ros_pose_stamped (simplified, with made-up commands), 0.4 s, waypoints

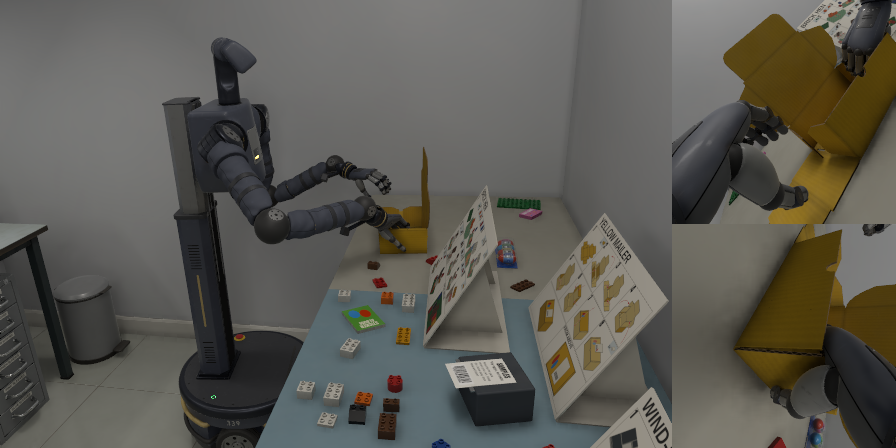R 600 -151 24, 60 -6 -80, 9 100 -1, 10, tips 14 35 124, 20 59 124, 4 60 124, -13 60 122, -27 59 109. L 521 146 100, 57 -27 -78, -58 54 -61, 67, tips 15 -5 124, 21 -88 126, 4 -88 125, -13 -88 122, -28 -91 109. Base. Camera 550 -1775 726, -9 93 -36, 100 8 -5
right_pose: {position: {x: 0.6002, y: -0.1510, z: 0.0245}, orientation: {x: 0.041, y: 0.947, z: -0.020, w: 0.319}}
right_gripper: {position: 0.0096}
right_thumb: {thumb_x: 0.0140, thumb_y: 0.0348, thumb_z: 0.1240}
right_index: {index_x: 0.0201, index_y: 0.0590, index_z: 0.1244}
right_middle: {middle_x: 0.0045, middle_y: 0.0597, middle_z: 0.1239}
right_ring: {ring_x: -0.0127, ring_y: 0.0599, ring_z: 0.1217}
right_little: {little_x: -0.0273, little_y: 0.0592, little_z: 0.1088}
left_pose: {position: {x: 0.5209, y: 0.1456, z: 0.0998}, orientation: {x: -0.402, y: 0.853, z: -0.258, w: 0.212}}
left_gripper: {position: 0.0675}
left_thumb: {thumb_x: 0.0147, thumb_y: -0.0055, thumb_z: 0.1244}
left_index: {index_x: 0.0213, index_y: -0.0879, index_z: 0.1256}
left_middle: {middle_x: 0.0039, middle_y: -0.0879, middle_z: 0.1254}
left_ring: {ring_x: -0.0127, ring_y: -0.0880, ring_z: 0.1220}
left_little: {little_x: -0.0277, little_y: -0.0906, little_z: 0.1086}
base: {forward: 0.0000, left: 0.0000, turn_left: 0.000}

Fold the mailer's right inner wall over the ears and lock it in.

right_pose: {position: {x: 0.6003, y: -0.1512, z: 0.0235}, orientation: {x: 0.041, y: 0.946, z: -0.018, w: 0.321}}
right_gripper: {position: 0.0202}
right_thumb: {thumb_x: 0.0150, thumb_y: 0.0288, thumb_z: 0.1240}
right_index: {index_x: 0.0211, index_y: 0.0643, index_z: 0.1254}
right_middle: {middle_x: 0.0045, middle_y: 0.0647, middle_z: 0.1249}
right_ring: {ring_x: -0.0127, ring_y: 0.0659, ring_z: 0.1217}
right_little: {little_x: -0.0273, little_y: 0.0672, little_z: 0.1088}
left_pose: {position: {x: 0.5211, y: 0.1454, z: 0.0997}, orientation: {x: -0.402, y: 0.853, z: -0.257, w: 0.212}}
left_gripper: {position: 0.0679}
left_thumb: {thumb_x: 0.0147, thumb_y: -0.0052, thumb_z: 0.1244}
left_index: {index_x: 0.0213, index_y: -0.0886, index_z: 0.1256}
left_middle: {middle_x: 0.0039, middle_y: -0.0881, middle_z: 0.1254}
left_ring: {ring_x: -0.0126, ring_y: -0.0876, ring_z: 0.1219}
left_little: {little_x: -0.0276, little_y: -0.0907, little_z: 0.1085}
